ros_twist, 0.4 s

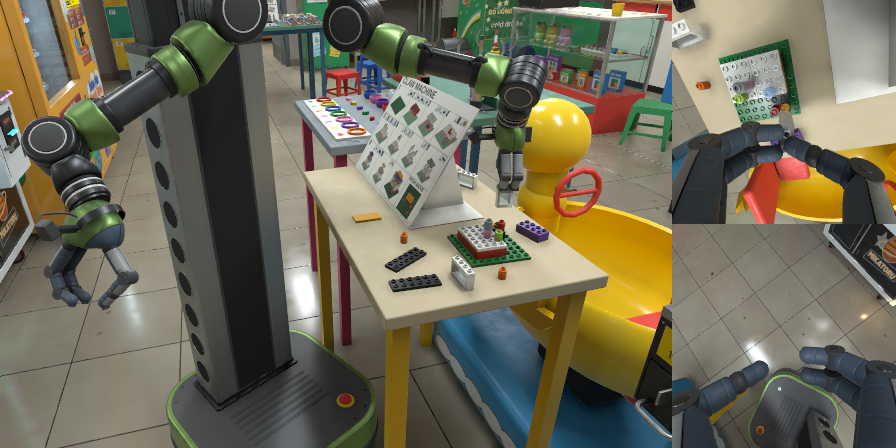R 189 -381 120, 24 -35 -91, -86 -51 -4, 30, tips 0 -24 130, 12 23 131, -12 23 131. L 378 405 111, 9 -8 -99, -67 74 -12, 0, tips 0 9 129, 12 -8 130, -12 -8 130. Base. Camera 861 -494 542, -67 58 -46, 67 74 -3

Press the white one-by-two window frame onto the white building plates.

right_twist: {linear: {x: 0.000, y: -0.001, z: 0.000}, angular: {x: 0.00, y: 0.00, z: 0.00}}
right_gripper: {position: 0.030}
right_thumb: {thumb_x: 0.000, thumb_y: 0.000, thumb_z: 0.000}
right_index: {index_x: 0.000, index_y: 0.000, index_z: 0.000}
right_middle: {middle_x: 0.000, middle_y: 0.000, middle_z: 0.000}
left_twist: {linear: {x: -0.014, y: -0.154, z: 0.051}, angular: {x: 0.22, y: 0.03, z: -1.94}}
left_gripper: {position: 0.000}
left_thumb: {thumb_x: 0.000, thumb_y: 0.000, thumb_z: 0.000}
left_index: {index_x: 0.000, index_y: 0.000, index_z: 0.000}
left_middle: {middle_x: 0.000, middle_y: 0.000, middle_z: 0.000}
cmd_vel: {linear: {x: 0.000, y: 0.000}, angular: {z: 0.000}}
